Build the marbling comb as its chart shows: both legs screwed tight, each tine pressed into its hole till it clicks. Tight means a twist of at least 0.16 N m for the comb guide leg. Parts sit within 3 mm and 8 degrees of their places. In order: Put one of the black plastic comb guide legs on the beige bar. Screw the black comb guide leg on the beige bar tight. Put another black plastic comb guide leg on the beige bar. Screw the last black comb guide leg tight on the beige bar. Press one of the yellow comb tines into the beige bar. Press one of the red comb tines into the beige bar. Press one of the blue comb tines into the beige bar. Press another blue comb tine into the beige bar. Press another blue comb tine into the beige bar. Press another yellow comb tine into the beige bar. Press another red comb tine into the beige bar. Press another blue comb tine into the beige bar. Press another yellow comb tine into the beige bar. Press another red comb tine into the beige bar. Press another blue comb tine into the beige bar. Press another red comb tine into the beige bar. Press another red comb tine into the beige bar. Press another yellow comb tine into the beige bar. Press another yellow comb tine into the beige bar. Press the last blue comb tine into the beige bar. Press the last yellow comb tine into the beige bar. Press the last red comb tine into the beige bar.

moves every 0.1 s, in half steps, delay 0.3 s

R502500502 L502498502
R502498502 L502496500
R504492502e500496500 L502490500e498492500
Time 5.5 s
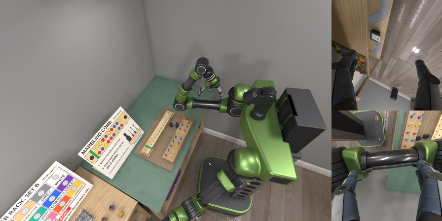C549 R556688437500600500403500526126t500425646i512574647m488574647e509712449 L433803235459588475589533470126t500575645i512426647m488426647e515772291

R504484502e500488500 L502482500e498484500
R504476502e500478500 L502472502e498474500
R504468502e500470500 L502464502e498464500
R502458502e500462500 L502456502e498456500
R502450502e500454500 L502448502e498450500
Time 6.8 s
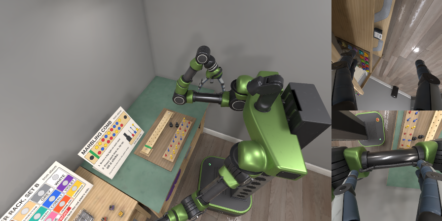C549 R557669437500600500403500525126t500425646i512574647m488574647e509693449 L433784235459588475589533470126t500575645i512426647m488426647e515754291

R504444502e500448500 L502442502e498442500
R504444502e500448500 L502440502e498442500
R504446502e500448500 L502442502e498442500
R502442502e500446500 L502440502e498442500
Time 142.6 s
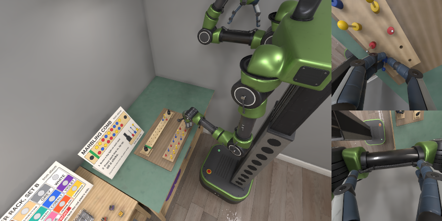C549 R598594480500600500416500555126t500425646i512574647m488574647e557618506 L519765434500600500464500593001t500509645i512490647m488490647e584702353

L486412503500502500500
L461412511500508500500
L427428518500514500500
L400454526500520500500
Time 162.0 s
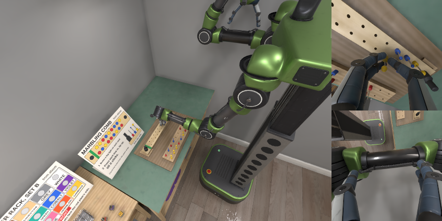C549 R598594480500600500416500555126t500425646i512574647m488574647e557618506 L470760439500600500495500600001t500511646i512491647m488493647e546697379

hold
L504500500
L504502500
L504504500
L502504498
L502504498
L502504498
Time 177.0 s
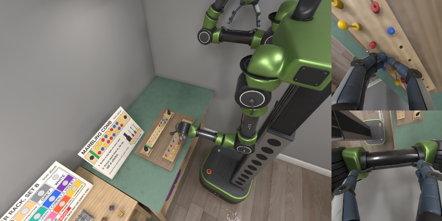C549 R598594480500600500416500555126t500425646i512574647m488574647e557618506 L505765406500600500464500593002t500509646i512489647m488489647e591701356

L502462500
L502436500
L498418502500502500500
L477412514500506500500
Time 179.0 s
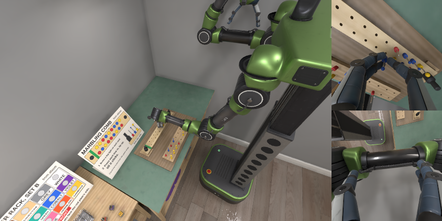C549 R598594480500600500416500555126t500425646i512574647m488574647e557618506 L466758432500600500495500600001t500508645i512490647m488490647e545697377

hold
hold
hold
hold
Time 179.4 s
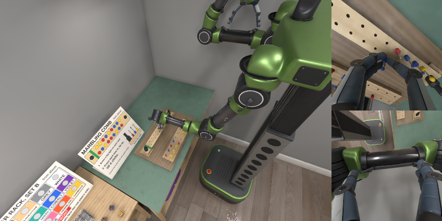C549 R598594480500600500416500555126t500425646i512574647m488574647e557618506 L466760432500600500495500600001t500508645i512490647m488490647e545697377

L500498500
L500500500
L500502500
L502504500
L502504500
L502504500
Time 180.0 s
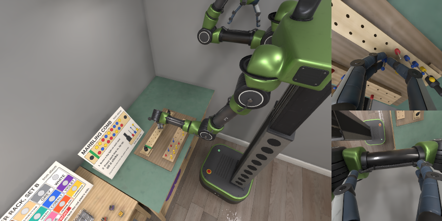C549 R598594480500600500416500555126t500425646i512574647m488574647e557618506 L466760432500600500495500600001t500508645i512490647m488490647e545697377

L502504500
L502506500
L502510498
L502512498
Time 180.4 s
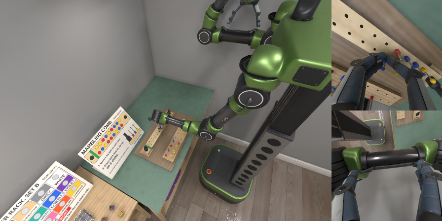C549 R598594480500600500416500555126t500425646i512574647m488574647e557618506 L466761432500600500495500600001t500508645i512490647m488490647e545697377

L502514498
L502512500
L502510500
hold
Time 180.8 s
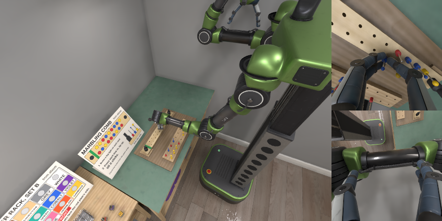C549 R598594480500600500416500555126t500425646i512574647m488574647e557618506 L466763432500600500495500600001t500508646i512490647m488490647e545697377

L502506498
L502498498
hold
hold
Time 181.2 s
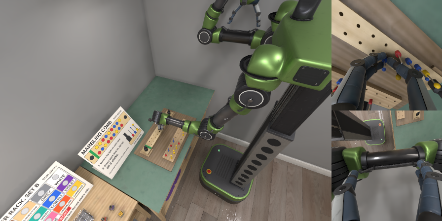C549 R598594480500600500416500555126t500425646i512574647m488574647e557618506 L466764432500600500495500600001t500508645i512490647m488491646e545697377

hold
hold
hold
hold
L502492498t500498498i500501499m500501499
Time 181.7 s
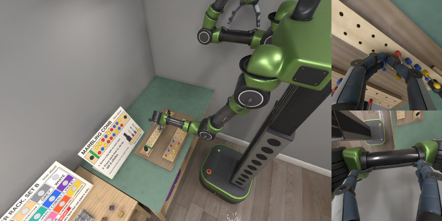C549 R598594480500600500416500555126t500425646i512574647m488574647e557618506 L466764432500600500495500600001t500509646i512490647m488491646e545697377

L502474498t500503500i500498500m500498500
L502450496t500506500i500496500m500496500
L506420496i500496500m500495500
L517406493500498500500m500497500
L551420482500492500500
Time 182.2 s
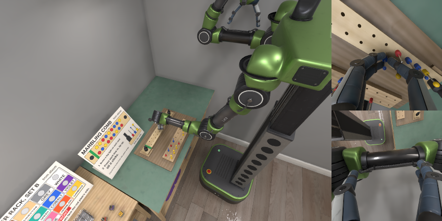C549 R597594480500600500416500555126t500425646i512574647m488574647e557618506 L466761432500600500495500600005t500512645i512489646m488489646e545697377

L588444467500484500500
L617472455500476498500
L630486449500472498500
L634494447498470498500
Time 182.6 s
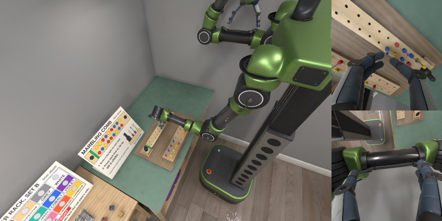C549 R597594480500600500416500555126t500425646i512574647m488574647e557618506 L472749430500600500492500600012t500515646i512486647m488486646e552699374

L634498449500470500500
L627504452500474500500
L613510457500478500500
L586522467500484500500
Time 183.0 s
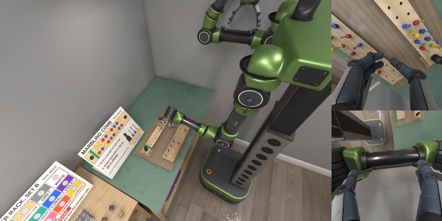C549 R598594479500600500416500555126t500425646i512574647m488574647e557618506 L493747421500600500476500597012t500515646i512486647m488486646e573703364

L560530477500488500500
L533526485
L515516493
hold
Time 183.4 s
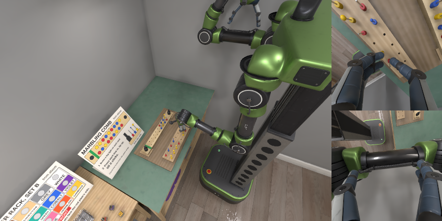C549 R598594480500600500416500555126t500425646i512574647m488574647e557618506 L508750416500600500466499594012t500515646i512486647m488486646e588702355

hold
hold
hold
L502516500t500502500i500499500m500498500
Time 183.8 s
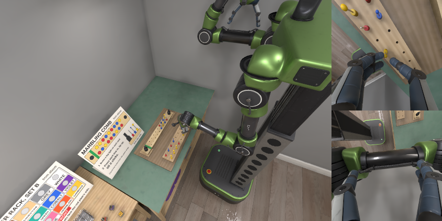C549 R598594480500600500416500555126t500425646i512574647m488574647e557618506 L510752415500600500465500594012t500515646i512486647m488486646e590701354

L502534500
L502554500
L502564498
L502558498500500500500
L502546498
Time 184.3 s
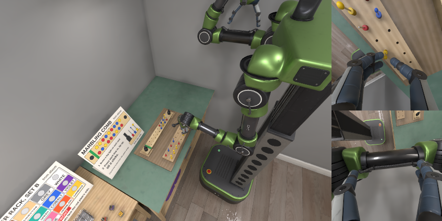C549 R598594480500600500416500555126t500425646i512574647m488574647e557618506 L510756415500600500465500594015t500517646i512485647m488485646e590701354

L502528498
hold
L502504500500500500500
hold
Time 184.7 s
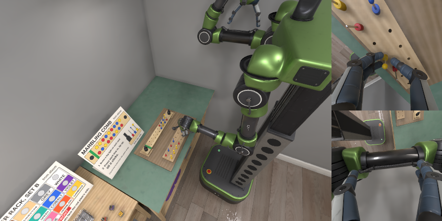C549 R598594480500600500416500555126t500425646i512574647m488574647e557618506 L510764415500600500465500594015t500517646i512485647m488484646e590701354

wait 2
Lt500495500i500505500m500504500
hold
Lt500495500i500505500m500504500
Lt500494500i500505500m500504500
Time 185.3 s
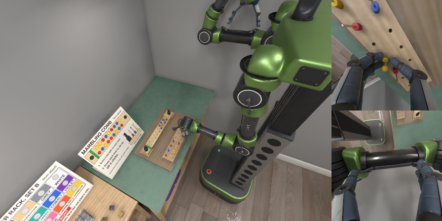C549 R598594480500600500416500555126t500425646i512574647m488574647e557618506 L510765415500600500465500594015t500517646i512485647m488484646e590701354

Lt500495500i500505500m500504500
Lt500499500i500501500m500505500
L502490498t500497498i500502498m500501499
L502472498t500494497i500504498m500502498
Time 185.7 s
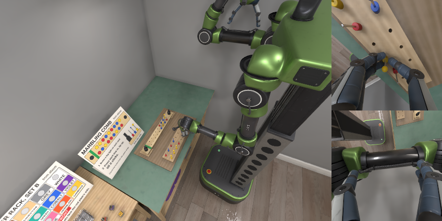C549 R598594480500600500416500555126t500425646i512574647m488574647e557618506 L510765415500600500465500594004t500511646i512490647m488489647e590701354

L500446498
L500418500m500503499
L480408506500502500500t500496499m500504499
L449412516500504500500
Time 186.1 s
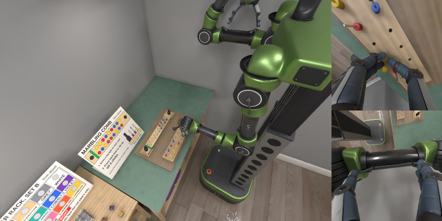C549 R598594480500600500416500555126t500425646i512574647m488574647e557618506 L510763415500600500465500594002t500509645i512491647m488489646e590701354

L412434527500506500500
L384460535500508500500
L369482541498510500500
L363492541498512500500
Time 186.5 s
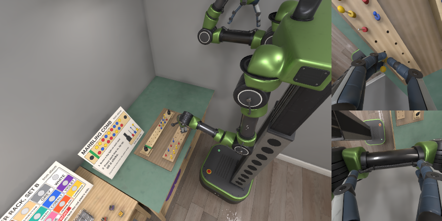C549 R598594480500600500416500555126t500425646i512574647m488574647e557618506 L506749416500600500466500594001t500509646i512491647m488489646e584702358

L363496541500512500500
L363496541500512500500
L367506541500510500500
L375520538500510502500
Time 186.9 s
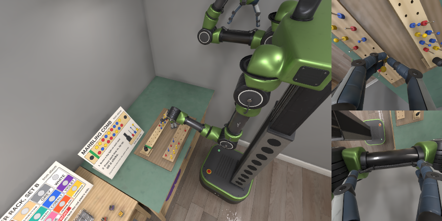C549 R597594480500600500416500555126t500425646i512574647m488574647e557618506 L485746423500600499471501596001t500509646i512491647m488489646e564702368

L400542532
L439562519502504502500
L473568508
L494560500
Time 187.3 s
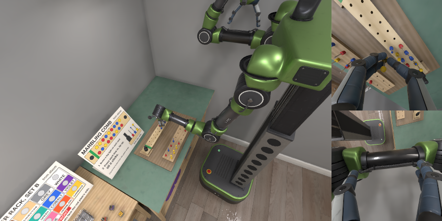C549 R598594480500600500416500555126t500425646i512574647m488574647e557618506 L464748430501600499477501597001t500509646i512492647m488489646e544697377

L502540498
hold
hold
L502502500
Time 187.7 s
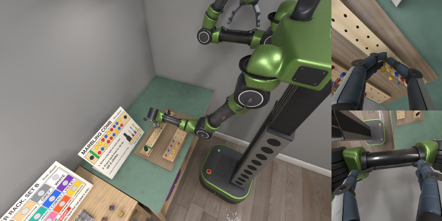C549 R598594480500600500416500555126t500425646i512574647m488574647e557618506 L458758431501600500478500598001t500509646i512492647m488490646e540695378

hold
hold
hold
hold
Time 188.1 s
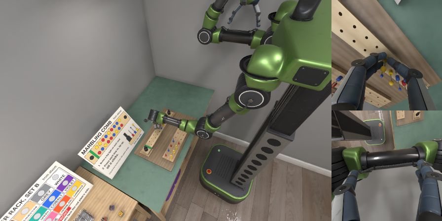C549 R598594480500600500416500555126t500425646i512574647m488574647e557618506 L458760431500600500478500598001t500509646i512492647m488490646e541695378

hold
hold
L502498500
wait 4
L502500500
L502502500
L502504500
L502504500
L502504500
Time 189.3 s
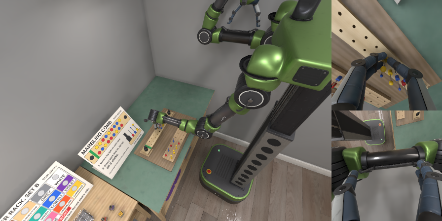C549 R598594480500600500416500555126t500425646i512574647m488574647e557618506 L458760431500600500478500598001t500509646i512492647m488490646e541695378

L502504500
L502506498
L502510498
L502512498
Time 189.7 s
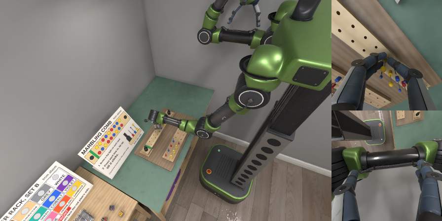C549 R598594480500600500416500555126t500425646i512574647m488574647e557618506 L458761432500600500478500598001t500509646i512492647m488490646e541695379

L502514500
L502512500
L502510500
L504508498
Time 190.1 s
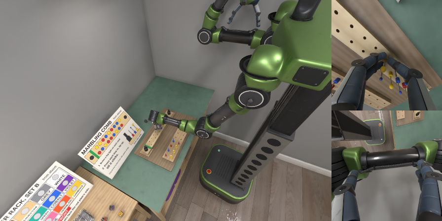C549 R598594480500600500416500555126t500425646i512574647m488574647e557618506 L458763431500600500478500597001t500509646i512492647m488490646e540695379

L504508498
L502498500
hold
hold
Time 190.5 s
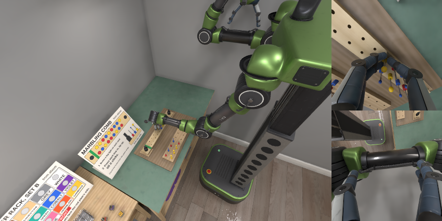C549 R598594480500600500416500555126t500425646i512574647m488574647e557618506 L458764432500600500478500598001t500509646i512492646m488490646e540695379

hold
L504498498
hold
Lt500496498m500503499
L504496498t500499499i500500499m500501500
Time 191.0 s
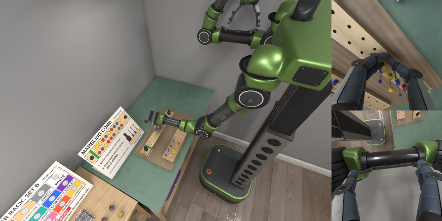C549 R598594480500600500416500555126t500425646i512574647m488574647e557618506 L458764432500600500478500598001t500509646i512492646m488490646e540695379

L504488498t500503500i500496500m500498500
L504470498t500506500i500494500m500496500
L504444500m500496500
L508418499
L522408498
L559424491500496500500
